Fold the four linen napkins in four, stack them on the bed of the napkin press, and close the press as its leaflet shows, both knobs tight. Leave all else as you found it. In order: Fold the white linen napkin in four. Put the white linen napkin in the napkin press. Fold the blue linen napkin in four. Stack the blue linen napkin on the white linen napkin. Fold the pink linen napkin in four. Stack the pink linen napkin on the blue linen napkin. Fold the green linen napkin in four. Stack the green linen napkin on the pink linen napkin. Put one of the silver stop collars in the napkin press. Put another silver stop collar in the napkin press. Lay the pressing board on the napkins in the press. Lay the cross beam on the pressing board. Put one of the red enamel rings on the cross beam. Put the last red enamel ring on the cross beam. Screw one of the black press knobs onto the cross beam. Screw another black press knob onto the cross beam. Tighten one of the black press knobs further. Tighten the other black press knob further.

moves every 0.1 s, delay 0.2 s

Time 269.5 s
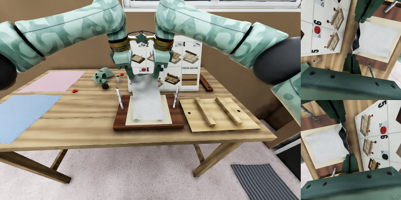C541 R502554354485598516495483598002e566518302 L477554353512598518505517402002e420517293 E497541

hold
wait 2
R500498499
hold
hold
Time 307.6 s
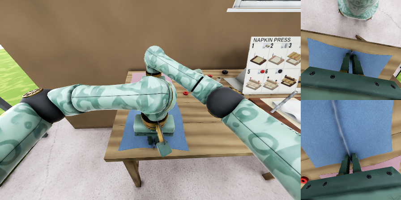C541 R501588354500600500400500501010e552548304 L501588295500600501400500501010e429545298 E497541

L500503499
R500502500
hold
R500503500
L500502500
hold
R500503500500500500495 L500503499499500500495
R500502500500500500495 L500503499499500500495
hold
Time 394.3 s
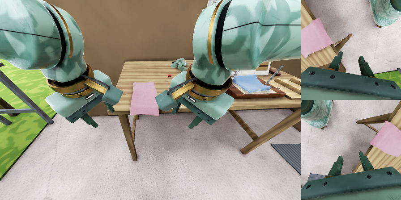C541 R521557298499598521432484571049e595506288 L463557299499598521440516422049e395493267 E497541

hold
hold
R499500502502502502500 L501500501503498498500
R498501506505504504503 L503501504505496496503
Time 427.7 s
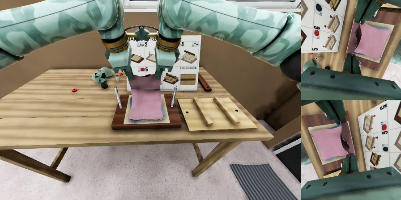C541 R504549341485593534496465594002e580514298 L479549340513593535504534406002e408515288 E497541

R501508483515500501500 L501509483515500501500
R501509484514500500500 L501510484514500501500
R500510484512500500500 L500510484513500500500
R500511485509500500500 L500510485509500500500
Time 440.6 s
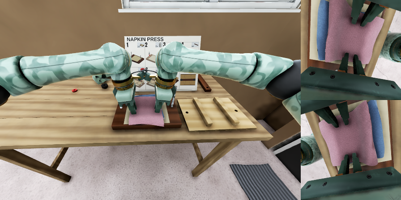C541 R504578325486599500498499600012e581528301 L481578325514599500503500400015e408527292 E497541

R500500504 L500500503500500500500
R499500504500500500503 L500501503
R499500504 L500501503
R500500503 L500500503
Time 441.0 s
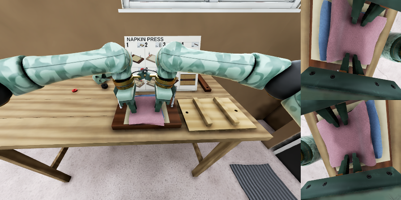C541 R504578327486599500498500600013e580528302 L481579326514599500503500400011e409527292 E497541

R500500503 L500500503501500500503
R500500504 L500500503
R500500504 L500500503500500500500
R500500504 L500500503
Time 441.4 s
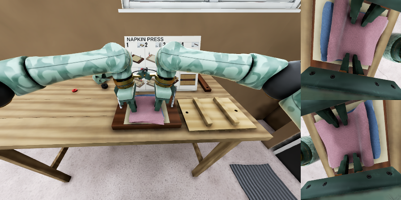C541 R504579329486599500498500600014e579529302 L481579328514599501503500400014e410528292 E497541

R500499503 L500500503
R500499502
hold
hold
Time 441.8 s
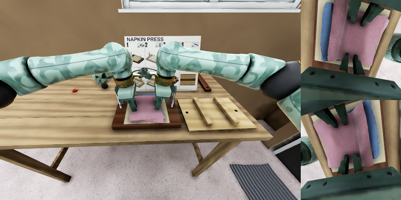C541 R504579331486599500498500600014e579529302 L481579329514599500503500400014e410528293 E497541

hold
L500500501
R500500501 L500500502
R500500502 L500500503
R500500502 L500500503
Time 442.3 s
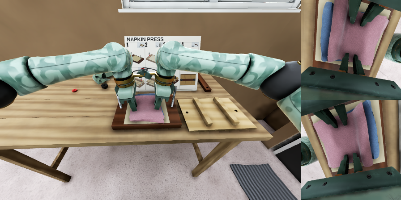C541 R504579331486599500498500600014e579529302 L481579330514599501503500400014e411528293 E497541

R500500502 L500500503
R500499502 L500500503
R500499502 L500500502
hold
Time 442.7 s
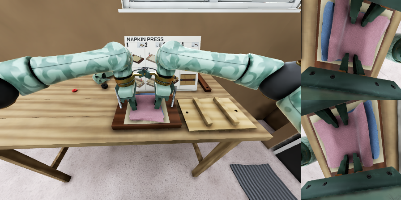C541 R504579332486599500498500600014e578529302 L481579331513599500503500400014e411528293 E497541

hold
hold
R500494499 L500493500
R500488499500499500500 L500486500
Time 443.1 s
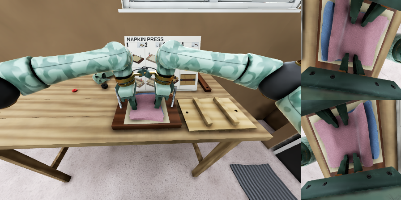C541 R504579333486599500498500600014e578529302 L481579332514599501503500400014e411528293 E497541

R501480499 L499478499
R502474498500499500505 L499472499500501500505
R502469496 L499468497
R503468494500500500504 L499468494500500500504
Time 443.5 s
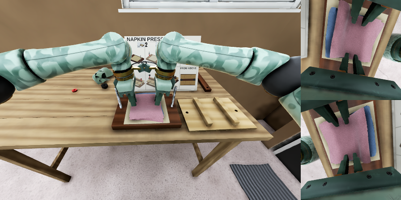C541 R504572332486599500497500600015e578526302 L480572332514599501503500400014e411525293 E497541

R504469493 L498469493
R504471493500500499503 L497472492500500500503
R504476493501497499500 L497477492501503501500
R504481492502493498504 L495481492502506502504
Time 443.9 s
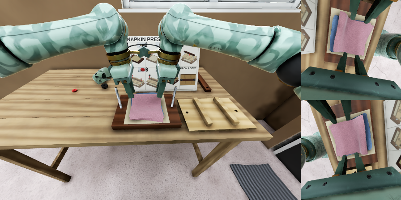C541 R506557330486599500497499600027e578515299 L479557329514599501503500400027e411515290 E497541

R505483492502489497500 L493483492502509503500
R506485492503487497503 L490484492503512504503
R507486492504486497500 L487485491504513504500
R508486492504485496504 L485486491504513504504
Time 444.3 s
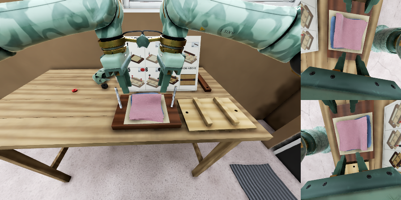C541 R508549326489599502481496598034e579511297 L476549326510599503489504401034e410510288 E497541

R508487491504485496500 L482488490503513504500
R509488491504485496503 L479489490503513504503
R510490491504486496500 L476490489503513504500
R510491490504486496503 L474491488503512505504
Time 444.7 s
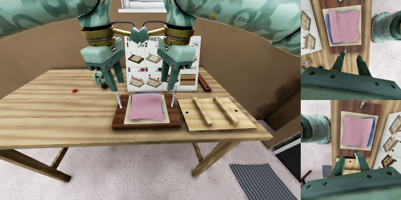C541 R512544323494600507459491591041e581508295 L468544322505600507469508405041e404508284 E497541

R511493490504485497500 L473493488504512505500
R512495490504486497500 L472495488504512504500
R510497492503489497500 L476497490502510503500
R507498494502492498500 L482498493501507503500
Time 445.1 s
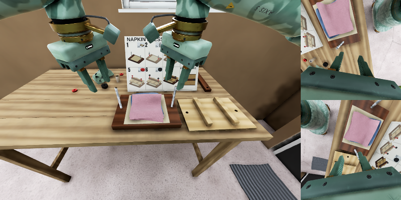C541 R517541319497599512439488579044e586507293 L456541316500599513451511414045e394508278 E497541

L491499497501504502500
R502500499500499499503
R500500499 L500500499
hold
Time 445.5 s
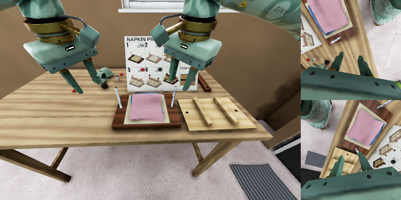C541 R519541318498599514433488574047e588507293 L451540315498599514445511417045e391509275 E497541

R500499499
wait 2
B501502500
B502509500
B504519500
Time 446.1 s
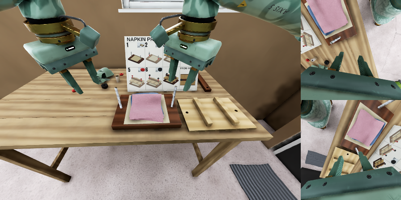C541 R519541317499599514433489574047e587507293 L451540315498599514445511417045e390509275 E497541

B506529500
B509539500
B510546500
B511552499
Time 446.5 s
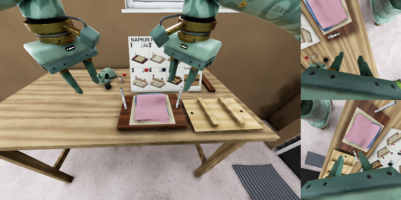C541 R519540317498599514433488574047e584507293 L451540315498599514445511417045e388509276 E497541

B513558499
B514561500
B514564500
B514565500
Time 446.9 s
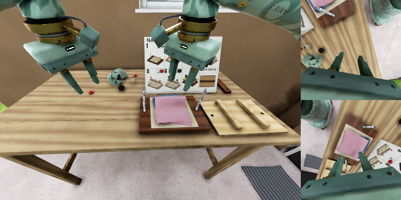C541 R519540317498599514433488574047e584507293 L451540315498599514445511417045e387509276 E497541

B514563500
B514561500
B513557500
B511551500
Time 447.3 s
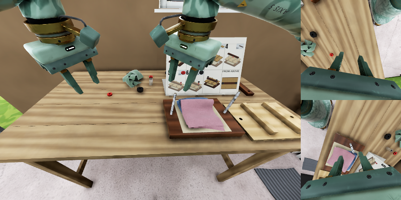C541 R519540317499599514433489574047e584507293 L451540315498599514445511417045e388509276 E497541

B510544500
B508536500
B506526500
B504517500
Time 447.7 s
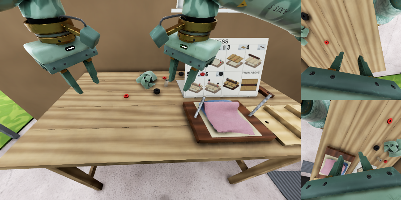C541 R519540317499599514433489574047e588507293 L451541315499599514445511417045e391509275 E497541

hold
hold
hold
hold
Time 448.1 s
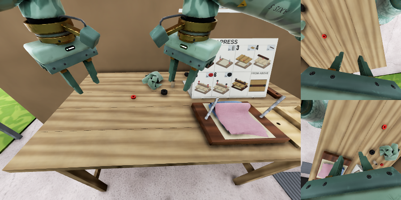C541 R519540317499599514433489574047e588507293 L452541315499599514445511417045e391509275 E497541

hold
hold
hold
R499499502501503501500 L500499501501498499500
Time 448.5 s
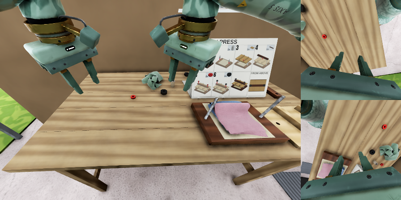C541 R519541317499599514433489574047e587507293 L451541315498599514445511417045e391509275 E497541

R498500505501507502500 L500500503501495498500
R498500508502511503500 L500500504502492496500
R497500510503514504500 L500500506503489495500
R497500511503515505500 L500500507503488495500
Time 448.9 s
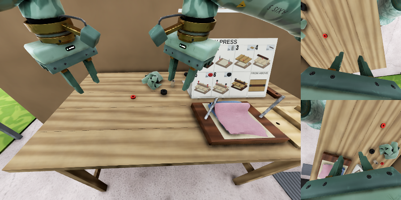C541 R519541319498599515439486578047e587507293 L452541316500599515450513415045e390509275 E497541

R497501512502515505497 L500500508503489495500
R498502513502515504500 L501501508503489495500
R497502513503515504500 L501501508503489495500
R497502512503515504500 L501501509503489495500
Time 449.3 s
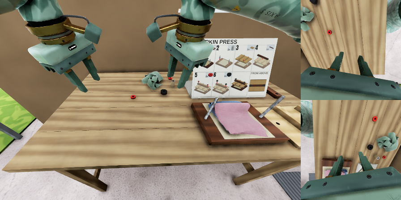C541 R517541324495598519457480588045e587507293 L451541319504598520464520409045e389510274 E497541

R497503512503515504500 L501502509503489495500
R497503514503515505500 L502502510503489496500
R498503514503515505500 L502502510503489496500
R498503513503515505500 L502502510503489495500
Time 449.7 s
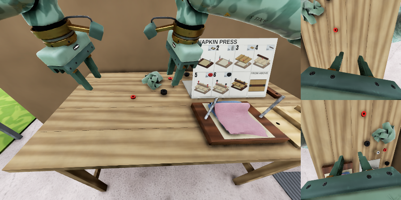C541 R516542330494597524480475595044e586507293 L452542323508597525482526405045e388512274 E497541

R498504513503515504500 L502503510503489495500
R498504514503515504500 L502503511503488495500
R498504515503515505497 L503503511503488495500
R498504515503515505500 L503503511503489495500
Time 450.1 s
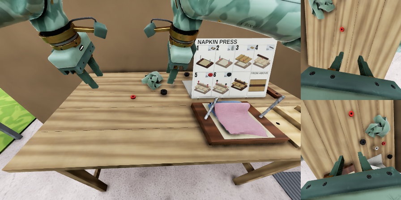C541 R515544337494595530508470595044e584508294 L453543329510595531503531405045e388514275 E497541

R498504514503515504500 L503503511503489495500
R498505514503515504500 L503503512503489495500
R498505515503515505500 L503504512503489495500
R498505515503515505500 L503504512504489495500
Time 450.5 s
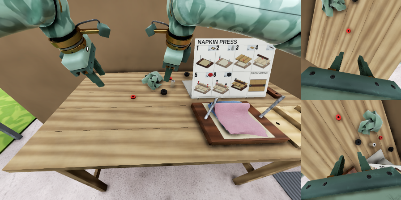C541 R514547344495593536532468589041e582509295 L454545334511592537523534409045e389515277 E497541

R498505515503515504500 L503504512504489495500
R498505515503515504500 L503504512503489495500
R498505516503515505500 L503504513502489495500
R498506516504514507500 L504504513502489493500
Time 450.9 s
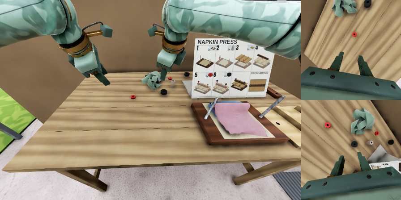C541 R513549351497591540554467577041e578509297 L455547340511589544541536416045e390517278 E497541

R498507516504513508497 L504505513502490491500
R499508516504513508497 L504506514502490491500
R499509517505513508500 L505508515502489491500
R499510517505513508500 L506509515502489491500
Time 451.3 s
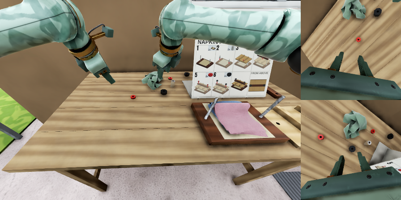C541 R512553359497589545573471562038e576512298 L457550346514587548558532425045e391519280 E497541

R499511517504513508500 L506509516502490491500
R499511518504513508500 L506510517503490490500
R499512519505513508500 L507512517502489490500
R499513519505513508500 L508512517502489491500
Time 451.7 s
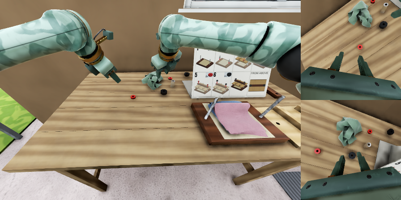C541 R511558367497586552587477544038e575516300 L460554354518583553573525437045e393524282 E497541

R500515518504513508500 L508512518502489491500
R500514519505514507500 L508513518502490491500
R500514519505513507500 L508513518502490491500
R499515519505513508500 L508513519502489490500
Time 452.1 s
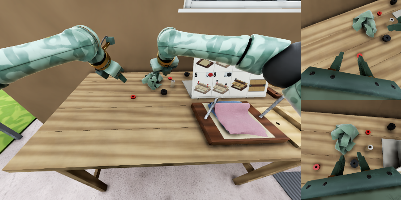C541 R511563374497582557595485526038e572520302 L462559361520580557585516449045e395527285 E497541

R500515519504513508500 L509513518502490491500
R500512515503510506500 L507511515502492493500
R500508510503507504500 L505508510502494495500
R500503505 L503503504501497497500
